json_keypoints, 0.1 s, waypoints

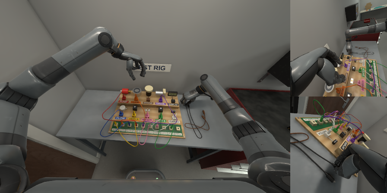R 587 -318 36, 3 2 -100, -6 100 2, 7, tips 17 34 123, 24 58 125, 6 58 124, -13 42 56. L 550 37 332, -28 -19 -94, -59 81 1, 36, tips 17 -20 124, 26 -73 125, 6 -73 124, -13 -41 67. Base. Head 0 49. Camera 129 0 642, 66 0 -75, 0 -100 0
{"right": {"points": [583.3, -319.7, 155.5, 587.7, -331.1, 35.4, 586.0, -304.3, 35.8], "thumb": [16.7, 34.2, 123.3], "index": [24.4, 57.6, 125.1], "middle": [5.6, 57.6, 124.0], "ring": [-13.5, 42.0, 56.4]}, "left": {"points": [583.2, 60.7, 444.5, 533.2, 60.3, 331.8, 566.2, 14.6, 331.4], "thumb": [16.9, -20.3, 123.8], "index": [25.9, -73.2, 124.7], "middle": [5.6, -73.1, 124.4], "ring": [-13.1, -40.5, 66.5]}, "base": [0.0, 0.0, 0.000], "head": [0.000, 0.848]}

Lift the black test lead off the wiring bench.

{"right": {"points": [563.4, -336.5, 227.5, 586.9, -335.3, 109.4, 584.9, -315.5, 110.9], "thumb": [18.7, 49.1, 118.2], "index": [23.5, 50.1, 122.1], "middle": [5.6, 52.7, 121.8], "ring": [-13.3, 42.0, 56.3]}, "left": {"points": [581.5, 60.3, 445.3, 532.9, 60.6, 332.0, 565.3, 14.9, 331.9], "thumb": [17.0, -20.2, 123.8], "index": [25.5, -73.3, 124.7], "middle": [5.6, -73.1, 124.3], "ring": [-13.2, -40.5, 66.7]}, "head": [-0.005, 0.845]}
